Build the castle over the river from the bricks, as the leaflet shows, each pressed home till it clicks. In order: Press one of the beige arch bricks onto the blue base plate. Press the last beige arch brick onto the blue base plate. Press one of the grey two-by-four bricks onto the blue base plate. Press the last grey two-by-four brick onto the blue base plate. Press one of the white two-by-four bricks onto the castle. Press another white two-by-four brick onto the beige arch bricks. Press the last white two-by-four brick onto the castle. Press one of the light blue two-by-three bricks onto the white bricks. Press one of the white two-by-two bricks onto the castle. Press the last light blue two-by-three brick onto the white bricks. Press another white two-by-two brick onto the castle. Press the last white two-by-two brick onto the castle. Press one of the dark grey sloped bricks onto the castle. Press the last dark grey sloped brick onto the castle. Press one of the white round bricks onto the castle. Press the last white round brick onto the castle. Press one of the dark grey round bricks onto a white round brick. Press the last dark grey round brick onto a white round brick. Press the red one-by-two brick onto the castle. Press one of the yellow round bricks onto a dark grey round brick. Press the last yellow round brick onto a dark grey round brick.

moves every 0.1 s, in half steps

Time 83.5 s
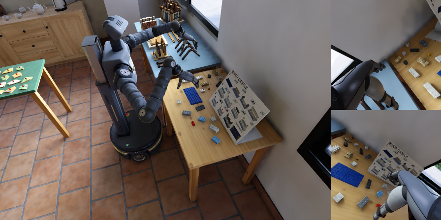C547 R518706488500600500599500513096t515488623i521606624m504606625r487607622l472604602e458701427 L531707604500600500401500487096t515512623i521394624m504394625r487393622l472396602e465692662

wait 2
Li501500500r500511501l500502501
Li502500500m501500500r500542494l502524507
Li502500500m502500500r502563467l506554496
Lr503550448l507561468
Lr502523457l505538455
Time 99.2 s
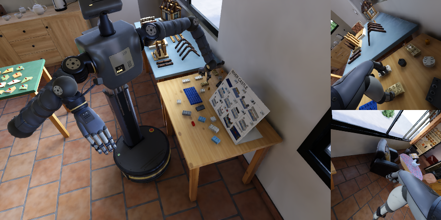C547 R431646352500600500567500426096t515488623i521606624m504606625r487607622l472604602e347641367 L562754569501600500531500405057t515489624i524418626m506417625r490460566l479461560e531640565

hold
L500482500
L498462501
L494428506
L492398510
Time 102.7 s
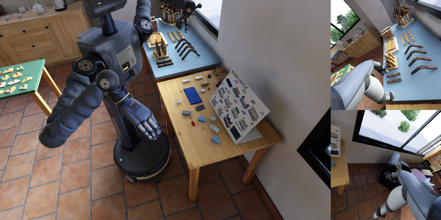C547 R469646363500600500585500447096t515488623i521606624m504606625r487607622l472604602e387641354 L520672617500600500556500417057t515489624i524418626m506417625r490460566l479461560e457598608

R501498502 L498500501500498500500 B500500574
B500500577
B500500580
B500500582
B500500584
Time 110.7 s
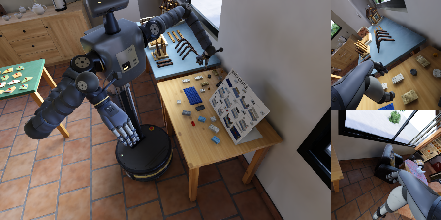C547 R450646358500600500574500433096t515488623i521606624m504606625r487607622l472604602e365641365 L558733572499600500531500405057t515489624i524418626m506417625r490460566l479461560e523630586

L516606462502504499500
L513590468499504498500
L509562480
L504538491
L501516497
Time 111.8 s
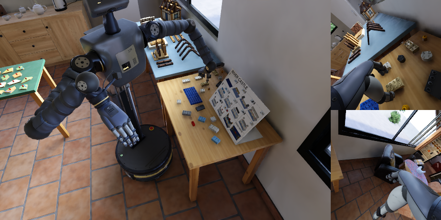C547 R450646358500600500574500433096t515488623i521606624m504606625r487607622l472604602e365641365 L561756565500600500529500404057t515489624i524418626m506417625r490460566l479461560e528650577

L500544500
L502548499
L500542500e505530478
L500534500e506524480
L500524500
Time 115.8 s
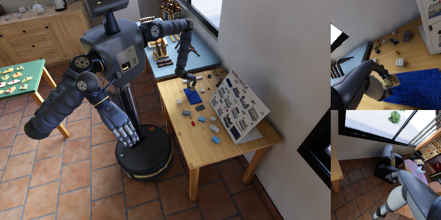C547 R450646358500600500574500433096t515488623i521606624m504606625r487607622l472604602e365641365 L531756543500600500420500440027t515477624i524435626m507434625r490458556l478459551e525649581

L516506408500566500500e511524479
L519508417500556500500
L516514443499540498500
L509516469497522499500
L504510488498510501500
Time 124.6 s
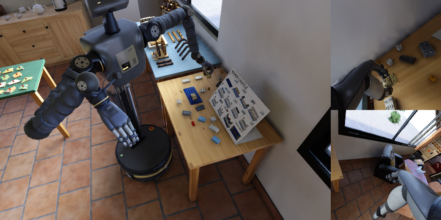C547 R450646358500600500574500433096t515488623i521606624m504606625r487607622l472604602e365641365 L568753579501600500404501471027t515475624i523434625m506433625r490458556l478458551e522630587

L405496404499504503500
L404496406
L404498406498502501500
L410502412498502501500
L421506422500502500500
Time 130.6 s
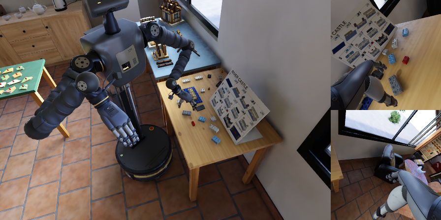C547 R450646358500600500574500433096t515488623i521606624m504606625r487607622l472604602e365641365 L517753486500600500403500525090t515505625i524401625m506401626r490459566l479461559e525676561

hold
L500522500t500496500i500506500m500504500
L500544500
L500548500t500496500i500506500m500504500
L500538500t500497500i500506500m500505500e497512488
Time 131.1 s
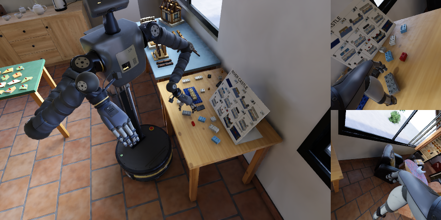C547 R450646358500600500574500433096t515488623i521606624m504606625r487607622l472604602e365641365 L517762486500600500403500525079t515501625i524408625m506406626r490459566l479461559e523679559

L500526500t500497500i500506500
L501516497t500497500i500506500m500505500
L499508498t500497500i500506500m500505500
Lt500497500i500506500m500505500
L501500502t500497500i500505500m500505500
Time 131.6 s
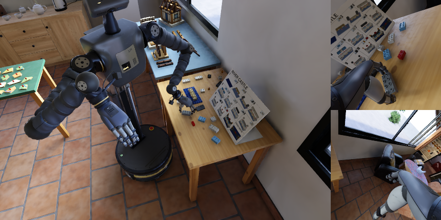C547 R450646358500600500574500433096t515488623i521606624m504606625r487607622l472604602e365641365 L517765485500600500403500525066t515496625i524418625m506414626r490459566l479461559e523680558

Lt500497500i500505500m500505500
Lt500497500i500505500m500505500
Lt500502500i499500500m500505500
Li500499500m500505500
Lm500505500
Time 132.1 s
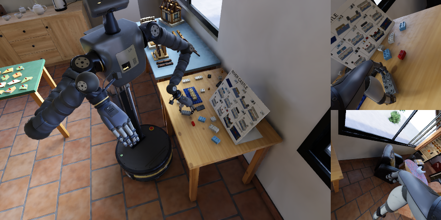C547 R450646358500600500574500433096t515488623i521606624m504606625r487607622l472604602e365641365 L518765486500600500403500525063t515498625i524419625m506420626r490459566l479461559e523680558

Lt500496500i500502500m500501499
Lt500489500i500505500m500502499r500500498l500500499
L498498501t501484500i499508500m500504499r500500497l500500497
L499484503m500507499l501500497
L502468511500498500500t501485499i499508499m500509498r500500497
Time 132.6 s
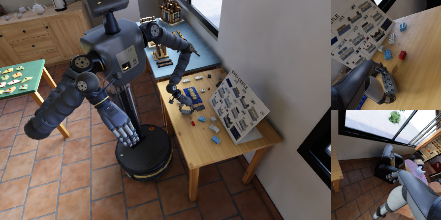C547 R450646358500600500574500433096t515488623i521606624m504606625r487607622l472604602e365641365 L517763486500600500403500525060t515495625i524421626m506420625r490459563l479460557e523680558

L508454540500492500500r500500497l501499498
L512450577500484500500l500500498
L519466611500476500500m500507499r500500497l500500498
L522486630500472500500l500500498
L523494636500472500500
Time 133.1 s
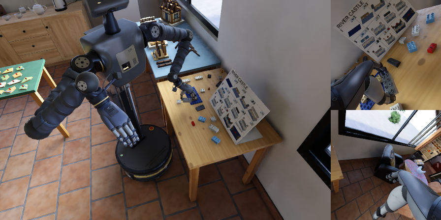C547 R450646358500600500574500433096t515488623i521606624m504606625r487607622l472604602e365641365 L522754512500600500400500506059t515495624i523421625m506421625r490460559l479460553e524665574

L525494635500472500500t500485500r500499497l500499498
L525494635500472500500
L524496633500472500500
L519502622501474502500
L518506604500478500500i500507499r500499499l500499499
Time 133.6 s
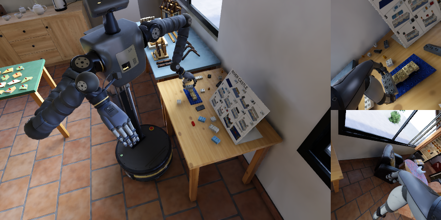C547 R450646358500600500574500433096t515488623i521606624m504606625r487607622l472604602e365641365 L527753544500600500401500483059t515495624i523421625m506421625r490459557l478459552e522643585

L513512570502484499500
L507516538
L501512513500496500500
L500504504
hold
hold
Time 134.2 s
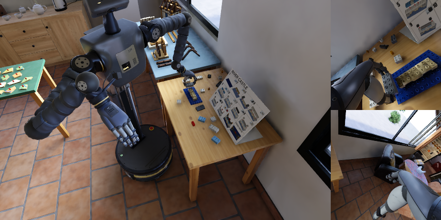C547 R450646358500600500574500433096t515488623i521606624m504606625r487607622l472604602e365641365 L529756554500600500403500475059t515495624i524422625m506421625r490458556l478458551e522640586

L498514497500498500500
L495528496500496500500
L497530495502496499500
L500522496
L501516497
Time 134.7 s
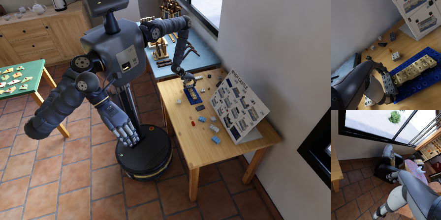C547 R450646358500600500574500433096t515488623i521606624m504606625r487607622l472604602e365641365 L529761553501600500404501473059t515495624i524422625m506421625r490458556l478458551e522646585

L502510499
hold
L500502500
hold
hold
L498512501t502474498i499512498m499512497l501500501e505510492
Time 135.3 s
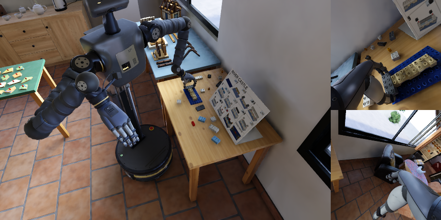C547 R450646358500600500574500433096t515488623i521606624m504606625r487607622l472604602e365641365 L529762553501600500404501473059t515495624i524422625m506421625r490458556l478458551e521648585

L499520503497500499500t503460493i498519496m499518494
L499526503t503457492i498519496m499519495r500499500
L498532504t503457491i498520496m500520494
L498530501501500502500m500520495l500500499
L499526498
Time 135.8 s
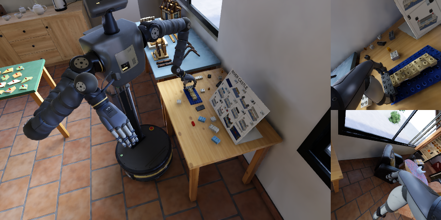C547 R449646358500600500574500433096t515488623i521606624m504606625r487607622l472604602e365641365 L529764553501600499404501473057t514495624i524423625m506423624r490457556l479458552e522649584

L499516498
L497506499
L498504501
hold
hold
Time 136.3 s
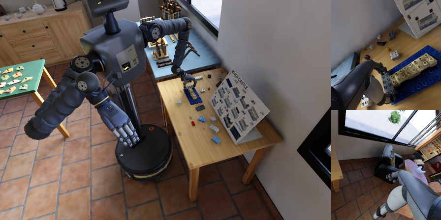C547 R450646358500600500574500433096t515488623i521606624m504606625r487607622l472604602e365641365 L529764553501600499404501472057t514495624i524423625m506422625r490457556l478458551e522648584

L500504500t502467496i499515498m499515497
L500502500t501489500i500505499m500505499
L500500500t500501500i500499500m500499500
L500498500t500502500i500498500m500498500
L500484500t500503500i500497500m500497500
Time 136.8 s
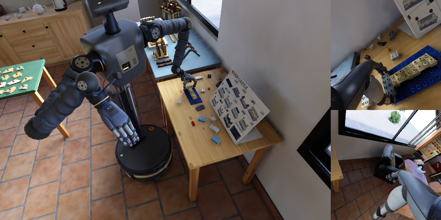C547 R450646358500600500574500433096t515488623i521606624m504606625r487607622l472604602e365641365 L529764553501600500404501473062t514497624i524421625m506420625r490457556l478458551e522648584

L506466499500502500500t500503500i500496500m500496500
L527442495500506500500t500508500i500487500m500487500r500501502l500502504
L556430489500510500500t501509500i500483500m500483500r500502506l500501503
L593458480500514500500t501505500i500486500r500501504l501502505
L621494475501520502500t501500500m500493500
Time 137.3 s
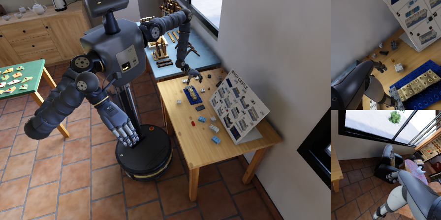C547 R450646358500600500574500433096t515488623i521606624m504606625r487607622l472604602e365641365 L541751551501600500402501479089t515507624i524403625m506403625r490459561l478460554e523635586

L636504472501522502500r500500502l500500502
L639498473500522500500l500500502
L636494472500524500500
L631494473500524500500r500500502l500500502
L621498475500520500500l500500502
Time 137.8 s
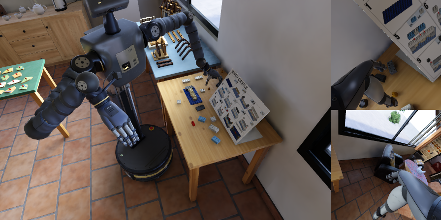C547 R450646358500600500574500433096t515488623i521606624m504606625r487607622l472604602e365641365 L577751543499600500400499501089t515505624i524401625m506401625r490459563l478461558e525639583

L604504478499516498500r500500502
L569512486501512497500
L537516491502508499500r500501501
L512512497r500501501
hold
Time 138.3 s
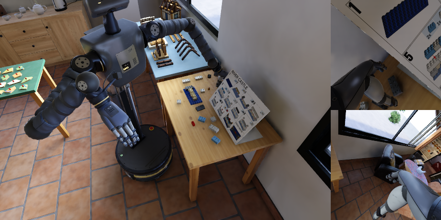C547 R450646358500600500574500433096t515488623i521606624m504606625r487607622l472604602e365641365 L594754540499600500401499510089t515505624i524401625m506401625r490460565l478461559e528647578

hold
hold
L501524502t500494500i500505500m500504500
L499544503499498498500i500506500m500505500
L498548501t500494500i500506500m500505500
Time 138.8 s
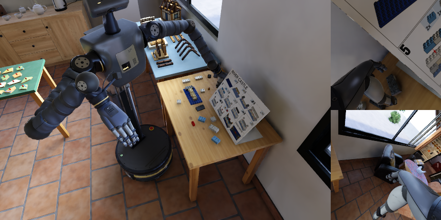C547 R450646358500600500574500433096t515488623i521606624m504606625r487607622l472604602e365641365 L594757540500600500401500510084t515502624i524404625m506403625r490460566l478461559e528651577

L500538500t499494500i500506500m500505500e504526483
L500526500t499494500i500506500m500505500
L500514500t500494500i500506500m500505500
L498508501t500494500i500506500m500505500
Lt500495500i500506500m500505500
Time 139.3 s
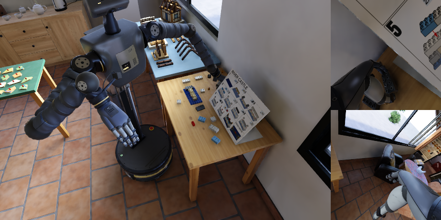C547 R450646358500600500574500433096t515488623i521606624m504606625r487607622l472604602e365641365 L594765540500600500400500509064t515492624i524415625m506412625r490460566l478461559e528655574

Lt500495500i500506500m500505500
Lt500500501i499500500m500505500
Lm500505500
Lt501494500i500503500m500501500
Lt501486499i500506500m500503499r500500498l501500498
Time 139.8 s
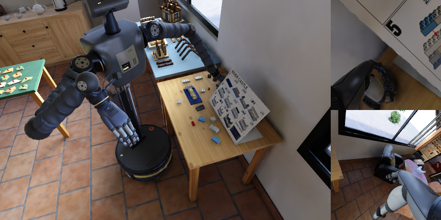C547 R450646358500600500574500433096t515488623i521606624m504606625r487607622l472604602e365641365 L594765540500600500400500509061t515492625i524417625m506416625r490460566l478461559e528656574

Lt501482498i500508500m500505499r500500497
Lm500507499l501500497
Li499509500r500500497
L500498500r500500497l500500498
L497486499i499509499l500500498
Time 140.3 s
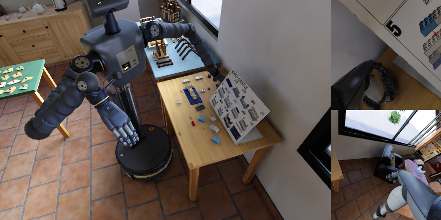C547 R450646358500600500574500433096t515488623i521606624m504606625r487607622l472604602e365641365 L594765540500600500400500509059t515490624i523416626m506416625r491460561l479460555e528655574

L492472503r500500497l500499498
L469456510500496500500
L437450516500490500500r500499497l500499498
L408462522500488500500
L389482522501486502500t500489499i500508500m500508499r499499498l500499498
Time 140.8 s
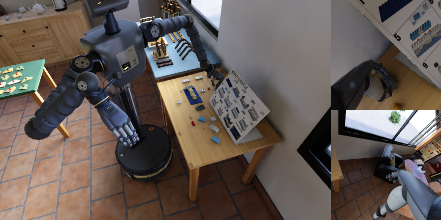C547 R450646358500600500574500433096t515488623i521606624m504606625r487607622l472604602e365641365 L581755543501600500400501504038t516476623i523425625m506422624r491459558l479459553e525643582

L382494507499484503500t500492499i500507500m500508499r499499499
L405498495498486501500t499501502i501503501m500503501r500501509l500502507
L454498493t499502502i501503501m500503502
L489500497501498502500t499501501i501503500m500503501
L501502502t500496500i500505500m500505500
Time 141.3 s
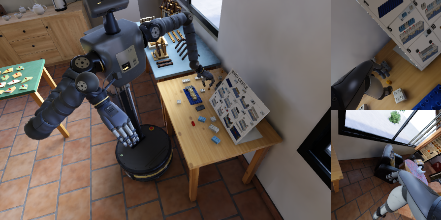C547 R450646358500600500574500433096t515488623i521606624m504606625r487607622l472604602e365641365 L562754543500600500400500494026t515473624i524432625m506431625r490460566l478461559e524639585

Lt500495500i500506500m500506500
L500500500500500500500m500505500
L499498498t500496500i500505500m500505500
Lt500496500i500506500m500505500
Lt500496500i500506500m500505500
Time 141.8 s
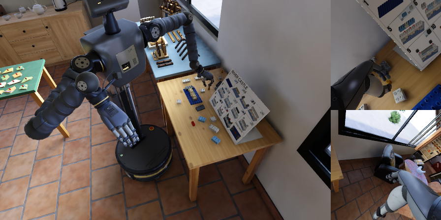C547 R450646358500600500574500433096t515488623i521606624m504606625r487607622l472604602e365641365 L562753543500600500400500494013t515467624i524440626m506438625r490460566l478461559e524639585

Lt500496500i500506500m500505500
Lt500495500i500506500m500505500
Lt500495500i500506500m500505500
L500498500t500503500i500498500m500497500
L500488500t500513500i500485500m500487500
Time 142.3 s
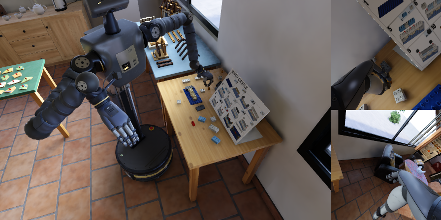C547 R450646358500600500574500433096t515488623i521606624m504606625r487607622l472604602e365641365 L562753543500600500400500494004t515463625i524446626m506442625r490460566l478461559e524639585

L503476501t500522500i501477500m500479500
L518458503500494500500t500526500i500477500m500477500
L539450506500488500500t500527500i499472500m500474500
L566476508500480500500t500524499i499475499m500477499
L586514513500476500500m500485499
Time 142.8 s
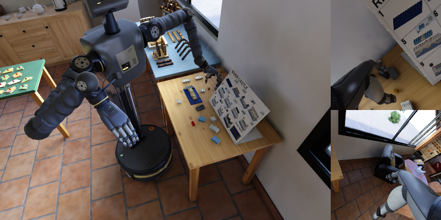C547 R450646358500600500574500433096t515488623i521606624m504606625r487607622l472604602e365641365 L570745545500600500401500486075t515498625i524408626m506408626r490460566l478461559e524633585

L587532512500474500500
L577534511500478500500m500498500
L549528507500486500500t500501500
L524522504500492500500
L506512501
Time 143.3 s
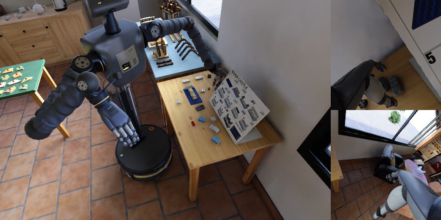C547 R450646358500600500574500433096t515488623i521606624m504606625r487607622l472604602e365641365 L587753547499600500405499469089t515506624i524402625m506401625r490460566l478461559e526646581

L500506500
hold
hold
L500522500t500495500i500504500m500504500
L500542500501500497500t500493500i500506500m500505500
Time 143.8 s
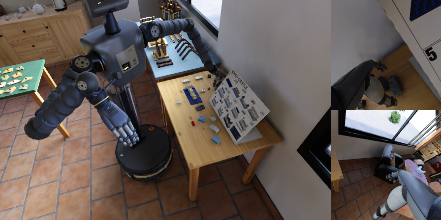C547 R450646358500600500574500433096t515488623i521606624m504606625r487607622l472604602e365641365 L587757547499600500405499469084t515503624i524404625m506403625r490460566l478461559e526648580

L499546498i500506500m500505500
L500538500t500494500i500506500m500505500
L500528500t500493500i500506500m500505500
L500516500i500506500m500505500
L500508500t500494500i500506500m500505500
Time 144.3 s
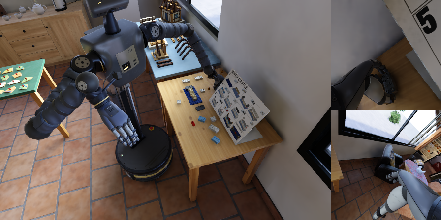C547 R450646358500600500574500433096t515488623i521606624m504606625r487607622l472604602e365641365 L587765547500600500405500469066t515493624i523414625m506411625r490460566l478461559e526656577

Lt500495500i500506500m500505500
Lt500495500i500505500m500505500
Lt500500501i500500501m500505500
Lt500499500i500501500m500500501
Lt500493500i500503500m500501500r500500499
Lt501486499i500506499m500504499r500500497l501499498
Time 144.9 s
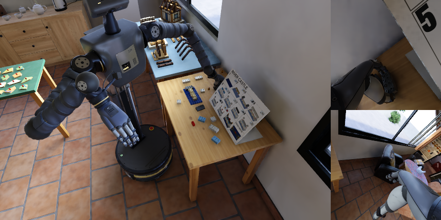C547 R450646358500600500574500433096t515488623i521606624m504606625r487607622l472604602e365641365 L587765547501600500405501469061t515492624i524416625m506415626r490460566l478461559e526656577

Lt501483499i499508500m500507499
Lm500507499r500500497l501499497
Li499509500m500508499r500500497
L500496500l500500498
L497484499r500500497l500500498
L492470495
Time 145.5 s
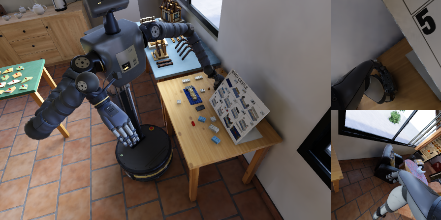C547 R450646358500600500574500433096t515488623i521606624m504606625r487607622l472604602e365641365 L587763547501600500405501469059t515490624i524416626m506416625r491460561l479460555e526655577

L472456482500502500500m500507499r500500497l500500498
L447448464
L422462447500504500500r499499498l500499498
L407482438
L400494433499504503500
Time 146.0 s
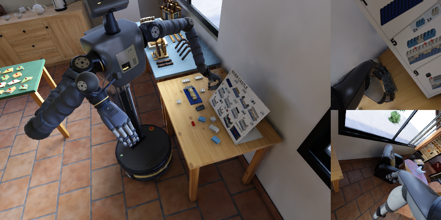C547 R450646358500600500574500433096t515488623i521606624m504606625r487607622l472604602e365641365 L574754538501600500404501471059t515490624i524416626m506416625r490460558l479459552e525648581

L400496430499504503500r500499499l500499499
L398496431e500534486
L400498433500504500500e502542480
L410502438r500498499
L423508449
